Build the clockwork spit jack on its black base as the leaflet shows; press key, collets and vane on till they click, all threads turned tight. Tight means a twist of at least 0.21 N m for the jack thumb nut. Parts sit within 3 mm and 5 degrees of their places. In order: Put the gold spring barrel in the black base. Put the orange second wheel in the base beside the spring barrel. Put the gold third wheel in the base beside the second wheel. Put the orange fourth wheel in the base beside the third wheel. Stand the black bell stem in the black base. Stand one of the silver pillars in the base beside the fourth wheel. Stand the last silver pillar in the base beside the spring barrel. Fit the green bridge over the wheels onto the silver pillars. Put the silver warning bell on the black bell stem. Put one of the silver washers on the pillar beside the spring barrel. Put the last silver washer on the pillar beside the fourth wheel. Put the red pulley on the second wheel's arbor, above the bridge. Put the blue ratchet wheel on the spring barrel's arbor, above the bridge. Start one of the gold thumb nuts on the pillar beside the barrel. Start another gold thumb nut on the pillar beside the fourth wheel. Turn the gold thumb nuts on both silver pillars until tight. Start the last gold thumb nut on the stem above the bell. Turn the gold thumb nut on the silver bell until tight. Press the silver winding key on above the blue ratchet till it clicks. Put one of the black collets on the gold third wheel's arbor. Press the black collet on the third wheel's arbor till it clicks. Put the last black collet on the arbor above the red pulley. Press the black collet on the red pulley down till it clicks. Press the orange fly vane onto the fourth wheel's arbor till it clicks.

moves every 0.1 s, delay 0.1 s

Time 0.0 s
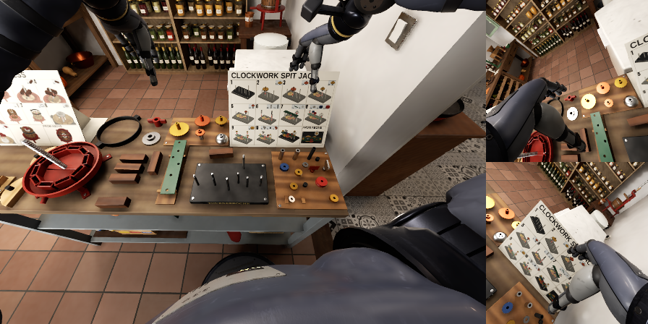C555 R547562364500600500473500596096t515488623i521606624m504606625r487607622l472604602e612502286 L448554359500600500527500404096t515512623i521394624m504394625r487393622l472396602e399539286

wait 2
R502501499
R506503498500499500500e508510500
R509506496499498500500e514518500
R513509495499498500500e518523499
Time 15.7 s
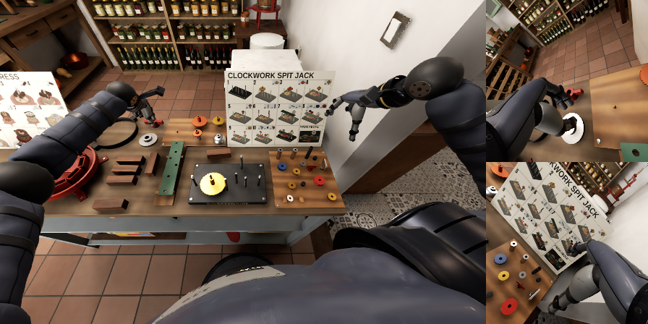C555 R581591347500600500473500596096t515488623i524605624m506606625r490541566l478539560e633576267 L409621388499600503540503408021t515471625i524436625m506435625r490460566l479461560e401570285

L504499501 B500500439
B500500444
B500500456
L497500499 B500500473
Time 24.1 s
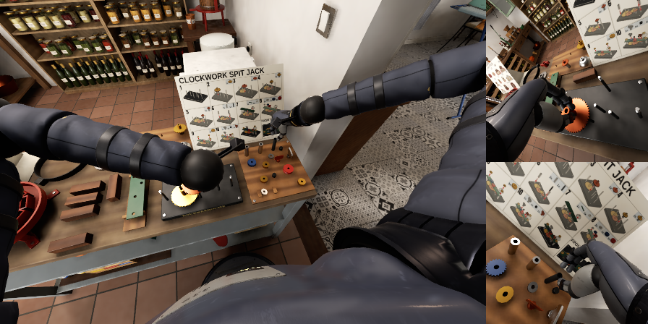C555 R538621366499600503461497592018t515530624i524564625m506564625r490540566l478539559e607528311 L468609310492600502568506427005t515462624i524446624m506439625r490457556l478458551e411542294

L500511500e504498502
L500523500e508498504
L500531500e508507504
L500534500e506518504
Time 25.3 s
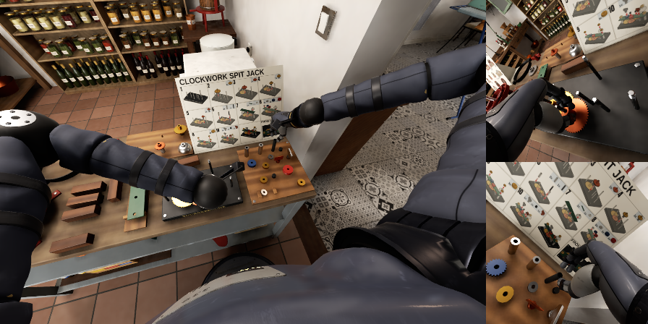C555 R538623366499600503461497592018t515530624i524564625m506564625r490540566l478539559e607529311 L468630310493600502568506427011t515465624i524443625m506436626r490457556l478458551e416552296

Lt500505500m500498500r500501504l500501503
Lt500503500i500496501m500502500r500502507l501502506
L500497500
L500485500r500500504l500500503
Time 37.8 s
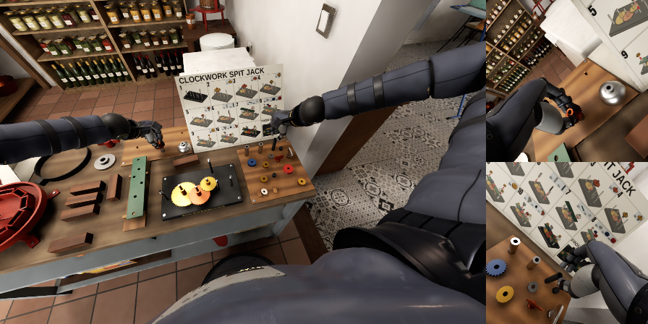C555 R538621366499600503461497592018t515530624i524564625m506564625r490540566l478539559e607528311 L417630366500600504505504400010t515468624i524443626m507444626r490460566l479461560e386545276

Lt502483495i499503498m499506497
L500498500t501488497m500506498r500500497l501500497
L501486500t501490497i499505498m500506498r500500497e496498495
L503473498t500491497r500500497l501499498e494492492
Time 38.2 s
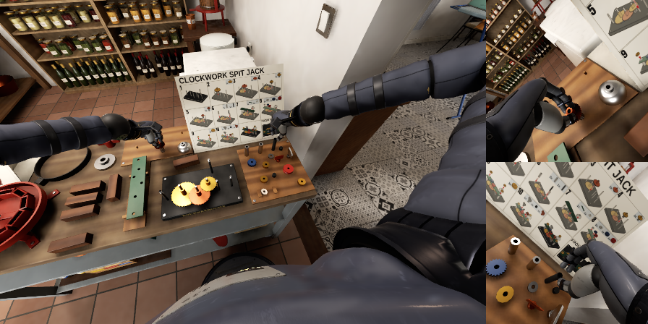C555 R538621366499600503461497592018t515530624i524564625m506564625r490540566l478539559e607528311 L417630366500600503505503400007t516464624i524442625m506443625r490460563l479461557e386545276

L514467490r500500497l500500498e494486491
L528468480t500490496m500506497r500500497l500500498
L537476472t500488496i499506498m500507497l500500498
L542484469t500486495m500507496r500499497l500499498
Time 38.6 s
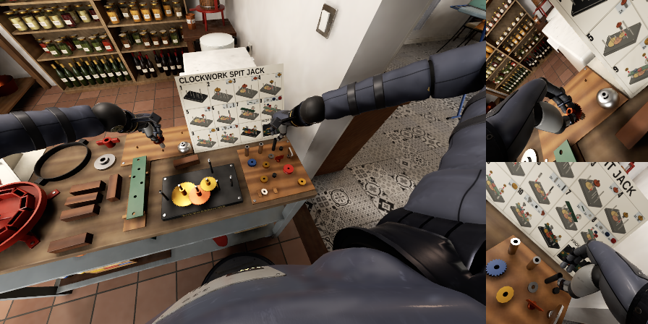C555 R538621366499600503461497592018t515530624i524564625m506564625r490540566l478539559e607528311 L423618361500600504505504400007t516465624i524442625m506443626r490460560l479460555e384540272

L543489468t500485495i498507497m499508496l500499498e504490502
L543489468l500499498
L544489468i498507498m499507497r499499499
L544488468
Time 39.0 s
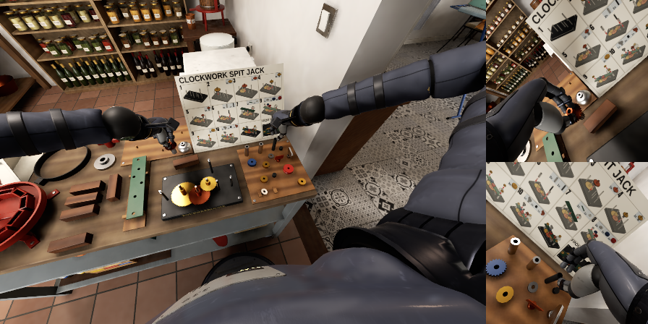C555 R538621366499600503461497592018t515530624i524564625m506564625r490540566l478539559e607527311 L441612347500600504505504400006t516464624i524443625m506444625r490459557l479459552e384536271

L544489468e514492514
L544489468t499486495r500499499l500499499e519489517
L544489468499500500500e524489520
L544489468e525491521
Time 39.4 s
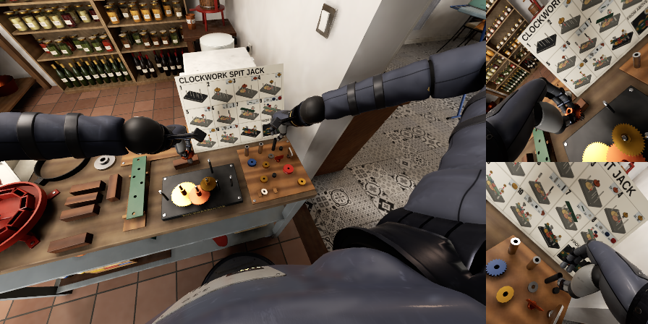C555 R538621366499600503461497592018t515530624i524564625m506564625r490540566l478539559e607527311 L460607333500600504505504400006t516464624i524442625m506443625r490458557l478459551e390533277

L543491468e531493523
L540496470e532495523
L528507479e525501518
L515516489e515510513
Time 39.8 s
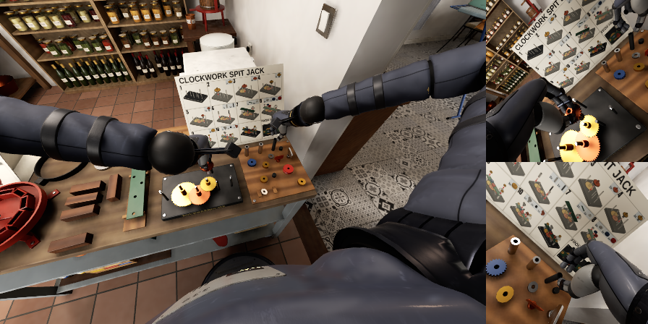C555 R538621366499600503461497592018t515530624i524564625m506564625r490540566l478539559e607528311 L478604319500600504505504400006t515464624i524443625m506443625r490458556l478458551e403530287

L505513496e507509507
hold
hold
hold
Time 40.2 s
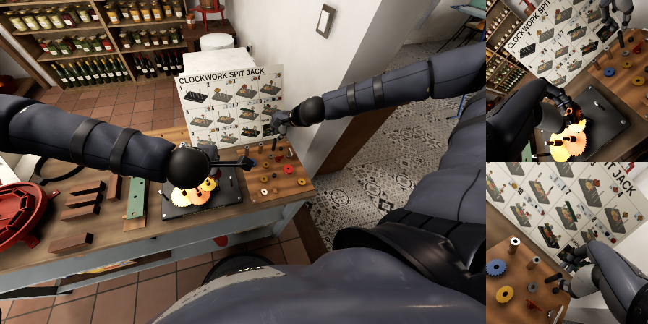C555 R538622366499600503461497592018t515530624i524564625m506564625r490540566l478539559e607528311 L482609316500600504505504400006t515464624i524443625m506443625r490458556l478458551e408533290

L500500500502500501500
L501501500504500502500
L501503499
L500504500501500501500
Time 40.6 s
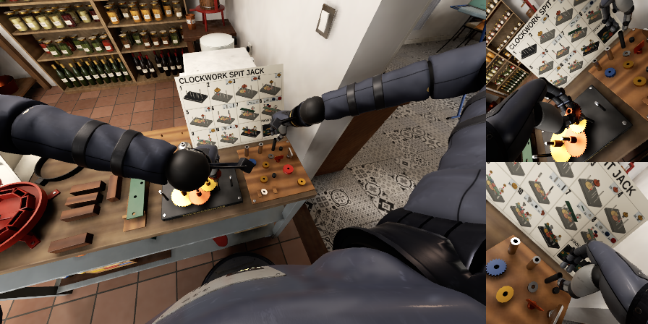C555 R538622366499600503461497592018t515530624i524564625m506564625r490540566l478539559e607528311 L482609317498600506505506400006t515464624i524443625m506443625r490458556l478458551e408533291

L499504500
L500504500
hold
hold
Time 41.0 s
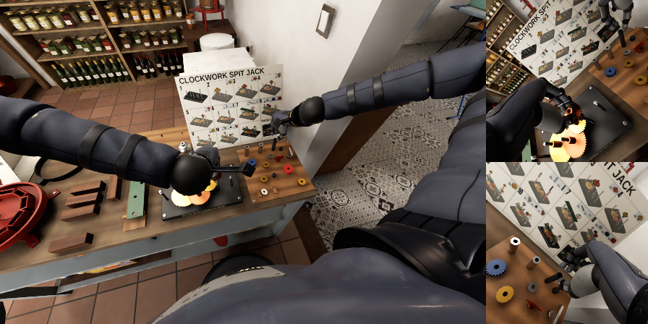C555 R538622366499600503461497592018t515530624i524564625m506564625r490540566l478539559e607528311 L482611317498600507505507400006t515464624i524443625m506443625r490458556l478458551e409534292

hold
L500509499
L500519499t499487496i499508497r500499500
L500526500
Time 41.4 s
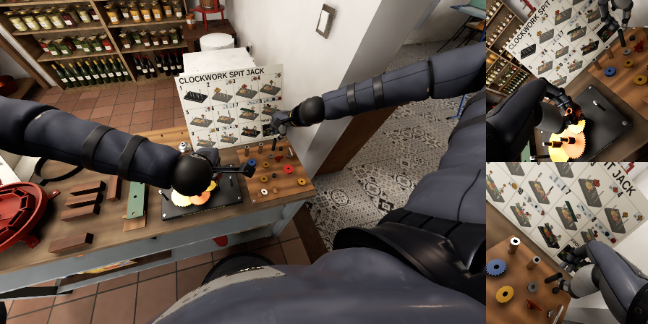C555 R538622366499600503461497592018t515530624i524564625m506564625r490540566l478539559e607528311 L482612317497600507505507400006t515464624i524443625m506443625r490458556l478458551e409536292

L500529500e504519505
L500525500e504516504
L500518500t500489496i498504498m500506497e503512503
L500511500t500496499i499501499m500502499e502507502
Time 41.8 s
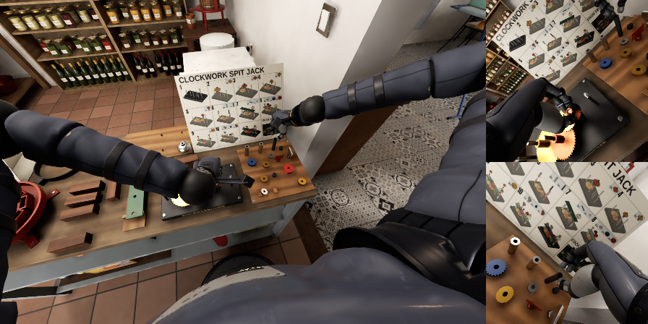C555 R538621366499600503461497592018t515530624i524564625m506564625r490540566l478539559e607527311 L482623316497600507505507400006t514464624i524444625m506443625r490457556l478458551e411543294

L500506500t500501500i500499500m500499500
Lt500502500i501498500m500498500
Lt500503500i501497500m500497500
Lt500504500i500496500m500496500
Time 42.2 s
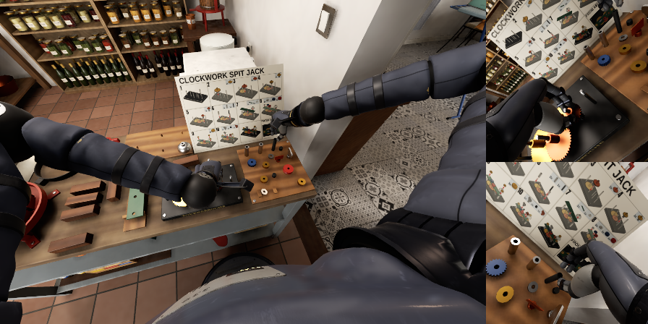C555 R538622366499600503461497592018t515530624i524564625m506564625r490540566l478539559e607528311 L482627317498600507505507400009t514466624i524442625m506442626r490457556l478458551e412546295

Lt501505500i500495500m500494500r500502503l500502503
Lt501503500m500496500r500502507l500501503
Lr500501505l501502506
R500501500 Li499499501m501500500r500500503l500501504
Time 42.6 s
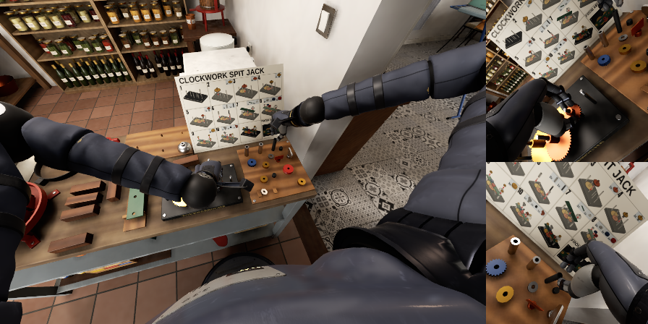C555 R538621366499600503461497592018t515530624i524564625m506564625r490540566l478539559e607528311 L482627317498600507505507400020t515471624i524437625m506436626r490459560l478459553e412546295

R500506500 Lr500500502l500500503
R500511500e496504504 Ll500500502
R500514501e493502506 Lr500500502
R500514501t500504500i500496500m500496500e492502507 Lr500500502
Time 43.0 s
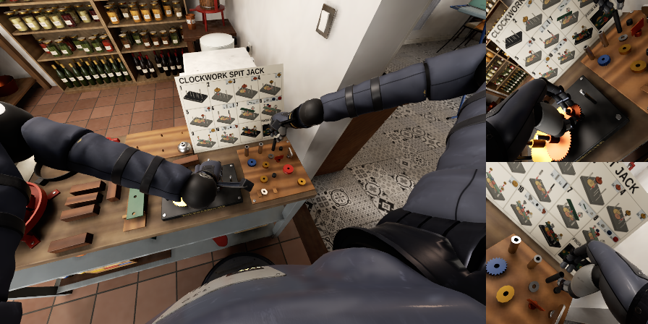C555 R538624366499600503461497592018t515530624i524564625m506564625r490540566l478539559e605529313 L482627317498600507505507400020t515471624i523436626m507436626r490459563l478460558e412545295

R500510500t500505500i500495500m500495500e495502505 Lr500500502l501500501
R500506499i500495500m500495500e499504502
R500503499t500504500i500495500m500495500e500503501 L500500499r500501501
R500501500t500504500i500495500m500495500e500501500 Ll500501501
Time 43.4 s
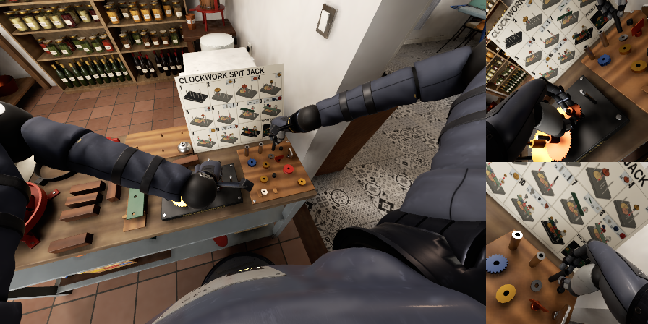C555 R538628366499600503461497592010t515534624i524559625m506559625r490540566l478539559e604530314 L482627317498600507505507400020t515471624i523436626m507436626r490459565l479460559e412546294

Rt500499500i500494500m500495500
Rt500504499i499498499m500498499r500501500
Rt501511496i499497498m500497497r500501498l501500498
Rt502518493i498496497m500495496r500500497
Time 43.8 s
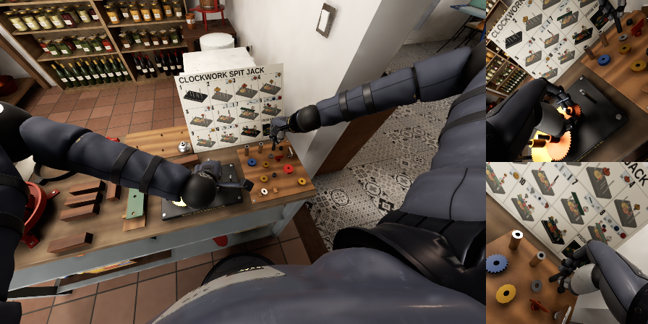C555 R538628366499600503461497592006t515534625i524556626m506556626r490540566l478539559e604530314 L482626316498600507505507400020t515471624i523436626m507436626r490460566l479461560e412545294

R500498500i499494497r500500497l501500497 L500497500
R500486499t501514495i498492497m500493497r500500497 L500485500
R500471497t500513496i498491497r500500497l501500498 L499471500e495479495
R499460486r500500497l500500498 L499457499e493468492
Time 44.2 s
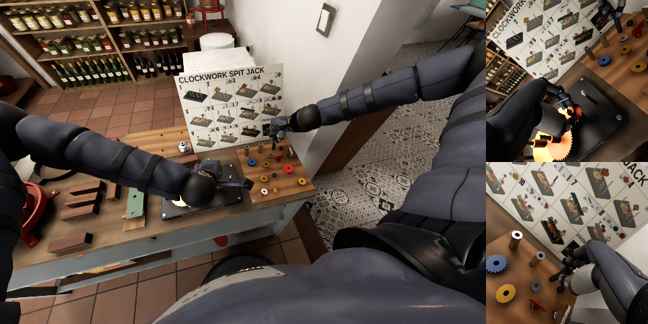C555 R538626366499600503461497592004t516538623i524557625m506556625r490540563l479539557e604528313 L482624316498600507505507400020t515471624i523436626m507436626r490460566l479461560e411544294

R498456473r500500497l500500498 L496451499500501500500t500504500i500496500m500496500e489465487
R498459463 L485464500500508500500t500512500i500488500m500488500e473473477
R498463457t500514495i499492497r500501497l500501498 L471483502499515500500t500520500i500480500m500480500
R497466455e515481470 L457501504499522500500t500517500m500483500
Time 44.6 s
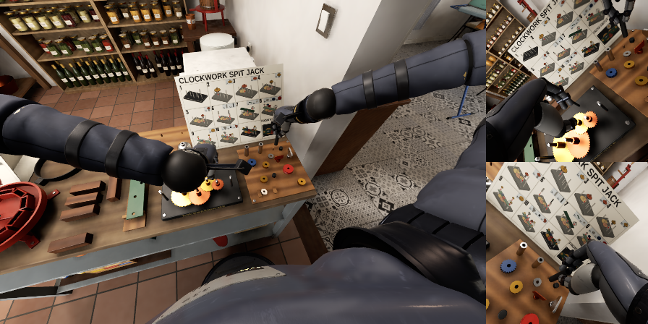C555 R537609356498600504461496592004t516537624i523557625m507556625r490540560l479539554e608517304 L479607317498600507500507400028t515475624i523432626m507432626r490460566l479461560e404531288

R496468457e512481471 L448511504499526500500i500490499
R497474464r500501498l500501498e508485476 L444515503499528500500
R499481474 L447515503499527500500
R500490487 L458512504499522500500
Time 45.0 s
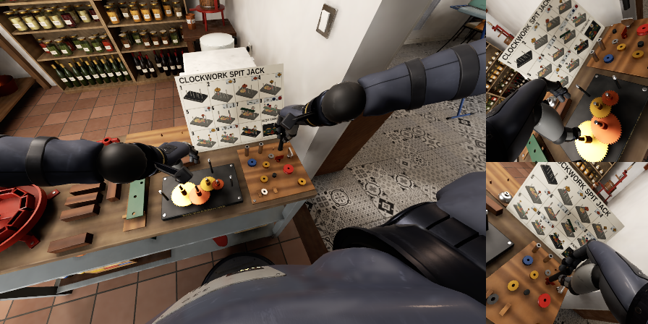C555 R536595337499600504461496592004t516537624i524556625m507556625r490541557l478541552e615509290 L456611319500600505460505408061t515491624i524415625m507415626r490460566l479461560e378531260

R501497497r499501499l500501499 L469509504499518500500e495483480
R501501501500500500500 L474508503499516500500
L474507503500514501500e507475496
L476505503501511501500e502490495
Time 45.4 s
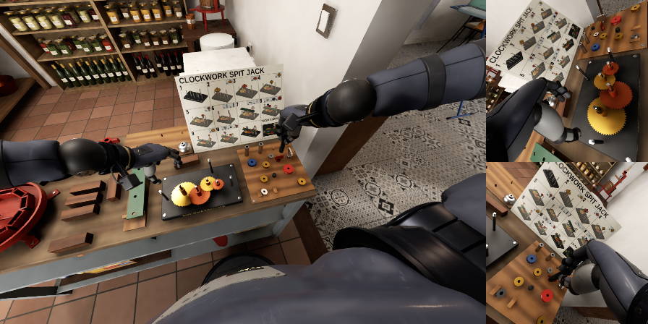C555 R536593335499600504461496592004t515537624i524556625m507556625r490542556l478542551e615509289 L443615320502600504440504420062t515492624i524415625m507415626r490460566l479461560e376525254

L479504503500510501500e492511491
L481505502499510500500
L482506501499510500500
L482506501500510500500
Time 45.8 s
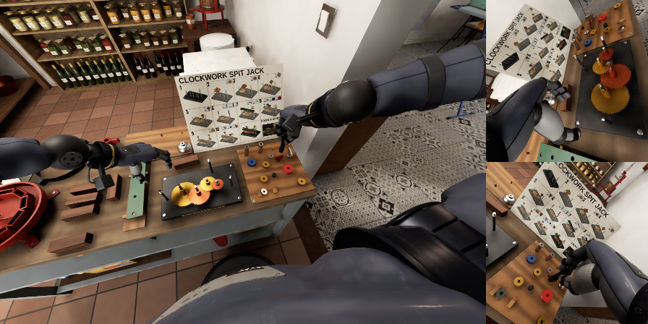C555 R536593335498600504461496592004t515537624i524556625m507556625r490542556l478542551e615509289 L434617321501600504428503431062t515492624i524415625m507415626r490460566l479461560e373528250

L478506502500512500500e489531486
L465509503499518501500e490538487
L454513503499523501500e495534496
L455514503499525500500e500522505
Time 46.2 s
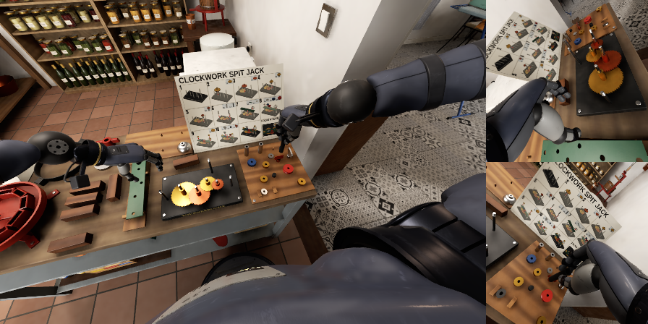C555 R536593335498600504461496592004t515537624i524556625m507556625r490542556l478542551e615509289 L423620322501600502416502446062t515492624i524415625m507415626r490460566l479461560e368543245

L464514503500523500500e504514515
L477517503500515500500e503511512
L487518501
L494512500
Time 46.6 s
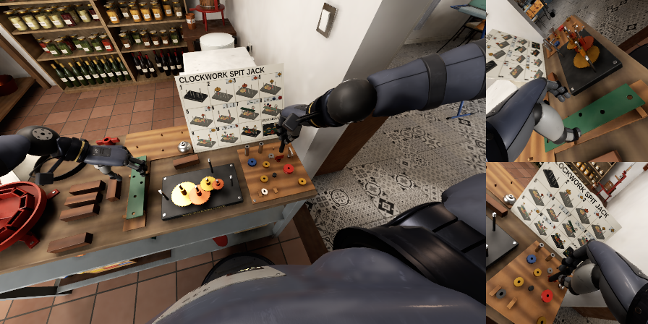C555 R536593335499600504461496592004t515537624i524556625m507556625r490542556l478542551e615509289 L407626324503600501404503474062t515492624i524415625m507415626r490460566l479461560e370550248

hold
hold
hold
hold
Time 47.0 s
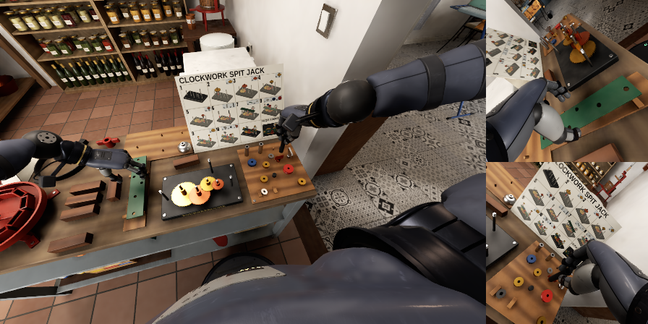C555 R536593335499600504461496592004t515537624i524556625m507556625r490542556l478542551e615509289 L406629324503600501403503474062t515492624i524415625m507415626r490460566l479461560e370552249

hold
hold
hold
Re503505501
Re507513502
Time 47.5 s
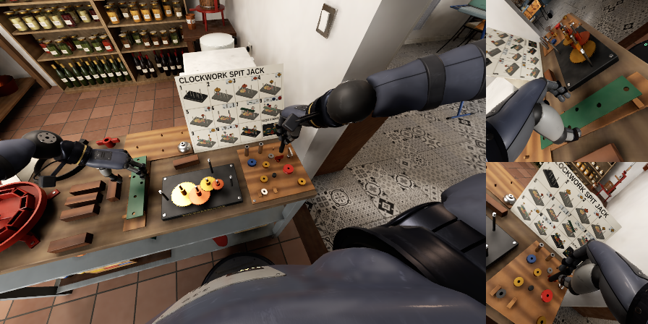C555 R536593335499600504461496592004t515537624i524556625m507556625r490542556l478542551e615509289 L406629324502600501403502474062t515492624i524415625m507415626r490460566l479461560e370552249

Re509518503
R503500500500498500500e512520499
R510501500500492499500e520523488
R517502499500485499500e527528476
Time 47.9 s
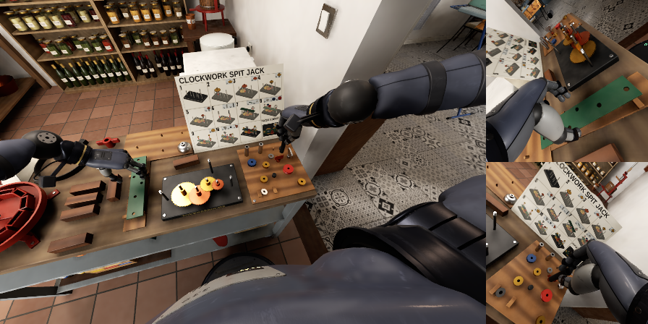C555 R537593335499600504459496591004t515537624i524556625m507556625r490542556l478542551e619515289 L406629324502600501403502474062t515492624i524415625m507415626r490460566l479461560e370552249

R523503498499480500500e528533469
R524504498499477500500e523525469
R524504499499476499500e513506473
R525503500500476498500e508501477
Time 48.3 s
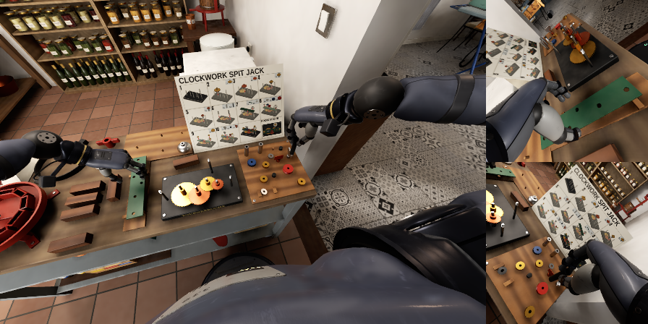C555 R546595334498600502433498575004t515537624i524556625m507556625r490542556l478542551e630528278 L406629324502600501403502474062t515492624i524415625m507415626r490460566l479461560e369552249

R526503500500476498500e509513481
R526504499499473499500e510523487
R521505498499474499500e506520496
R503503498500483500500e503519505
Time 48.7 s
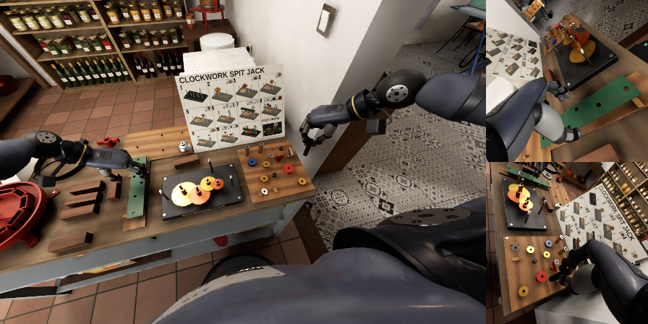C555 R557596334499600501411499546004t515537624i524556625m507556625r490542556l478542551e634532269 L406629324502600501403502474062t515492624i524415625m507415626r490460566l479461560e370552249

R482502499500495499500
R462501498500507499500
R452500499500516500500e487578537
R448498501500520501500e473587546
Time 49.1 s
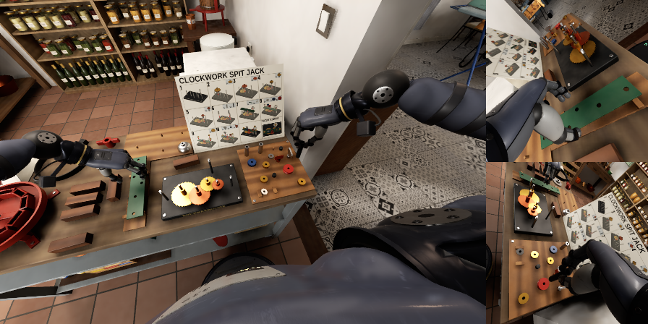C555 R548598333500600500410500544004t515537624i524556625m507556625r490542556l478542551e634546276 L406629324502600501403502474062t515492624i524415625m507415626r490460566l479461560e370552249

R446497502501520501500e456575554
R444498501501519500500e445557556
R443498500501519500500
R444497500501519500500
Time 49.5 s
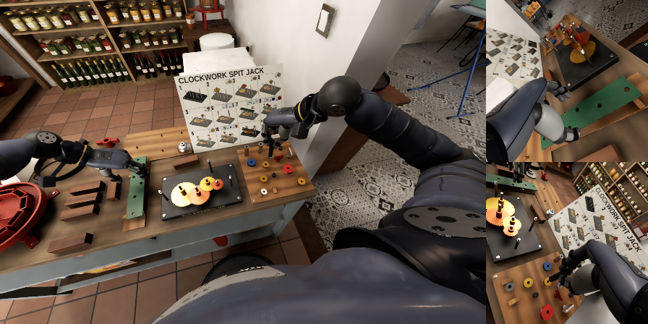C555 R524597334499600501426499568004t515537624i524556625m507556625r490542556l478542551e618578297 L406629324502600501403502474062t515492624i524415625m507415626r490460566l479461560e370552249

R445498500501519500500
R446498500501519501500
R445498499501519501500e429500532
R445498499500519501500e435482530
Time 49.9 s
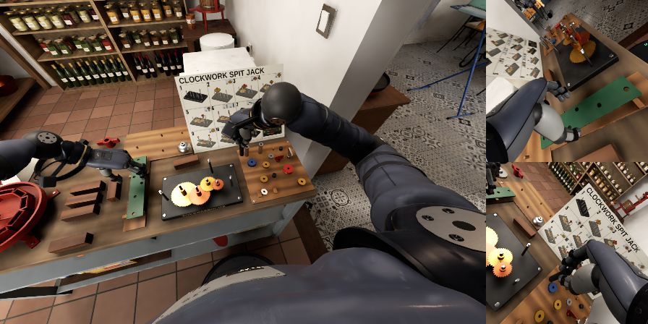C555 R500596335499600502448498586004t515537624i524556625m507556625r490542556l478542551e587589316 L406629324502600501403502474062t515492624i524415625m507415626r490460566l479461560e370552249

R447499499501519500500e441472526
R453501499501518500500e446471519
R462505499501515501500e459476512
R477514500500508501500e478486505
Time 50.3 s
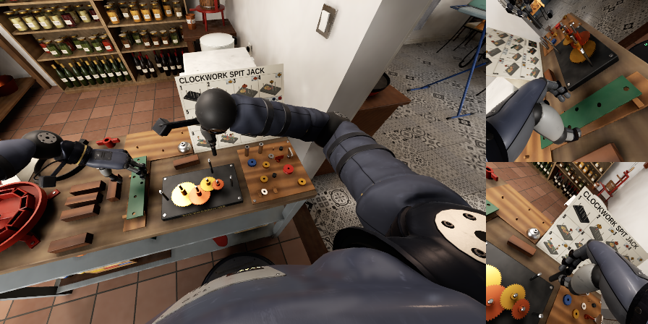C555 R479596335500600504473497596004t515537624i524556625m507556625r490542556l478542551e561579328 L406629324502600501403502474062t515492624i524415625m507415626r490460566l479461560e370552249

R489517500e495493502
R498512500e502497501
hold
hold
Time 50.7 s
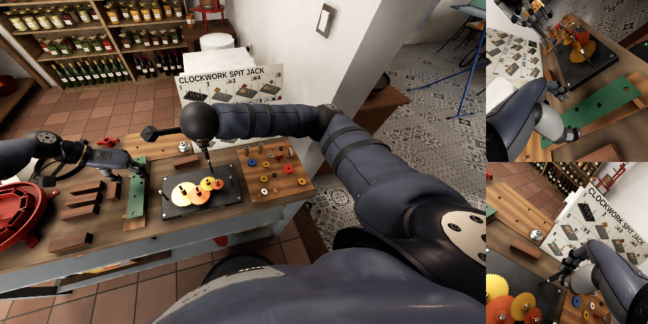C555 R474602335500600504478496597004t515537624i524556625m507556625r490542556l478542551e556574330 L406629324502600501403502474062t515492624i524415625m507415626r490460566l479461560e370552249

hold
R500501499501500500500
R501502499502500500500
R501503499
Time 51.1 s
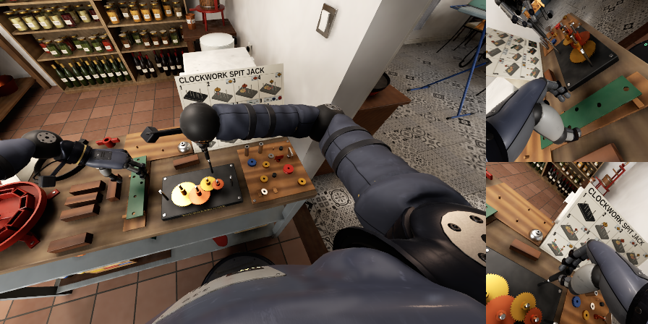C555 R474602335500600504477496597004t515537624i524556625m507556625r490542556l478542551e556574330 L406629324502600501403502474062t515492624i524415625m507415626r490460566l479461560e370552249

R501503500
R501504500
R500504500
hold
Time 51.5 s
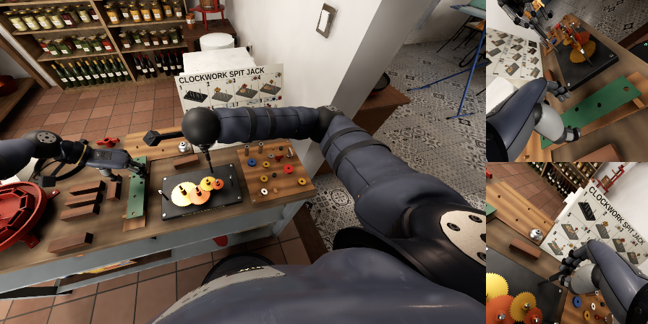C555 R475604335500600505477495597004t515537624i524556625m507556625r490542556l478542551e557575329 L406629324502600501403502474062t515492624i524415625m507415626r490460566l479461560e370552249

hold
hold
R500512500
R501526500
R501535500
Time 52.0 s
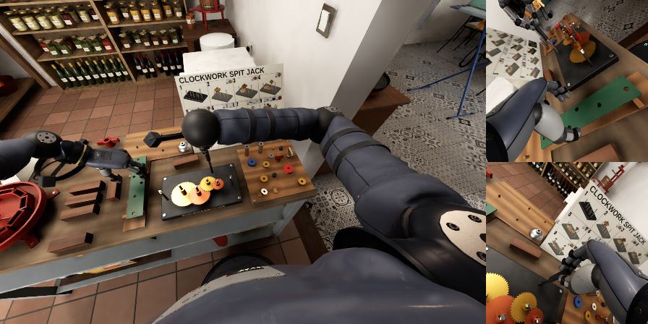C555 R474606335500600505477495597004t515537624i524556625m507556625r490542556l478542551e557576329 L406629324502600501403502474062t515492624i524415625m507415626r490460566l479461560e370552249

R500536500
R500532500501500501500e505513494
R500526499t500511496i499495498m499495498r500501500e504509496
R500516499t500504499i500498499m500498499
